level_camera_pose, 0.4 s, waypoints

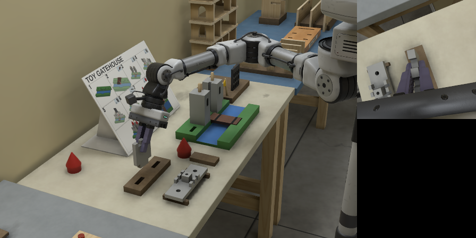R -136 714 1234, -28 87 -40, -82 0 57, 11. Base. Camera 839, -2 45 89, 100 4 0
R466679558472587460418500557011 B500500500

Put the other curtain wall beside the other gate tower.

R471675568457587476451500587000
